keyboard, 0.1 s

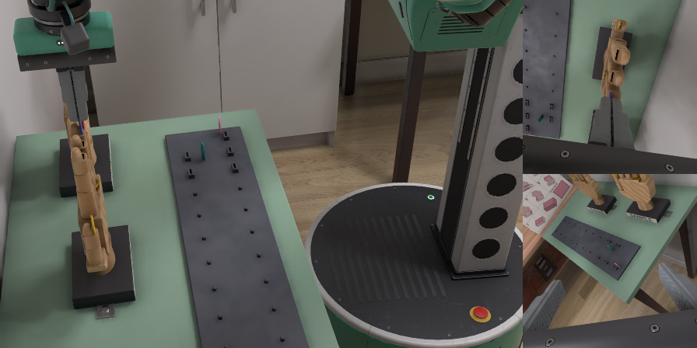R -66 526 1306, -24 55 -80, -80 36 49, 110. L -233 523 795, -1 100 -1, -98 -1 -21, 1. Base. Camera 787, 0 62 79, 100 0 0

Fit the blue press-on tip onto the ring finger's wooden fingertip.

L> f1 x1
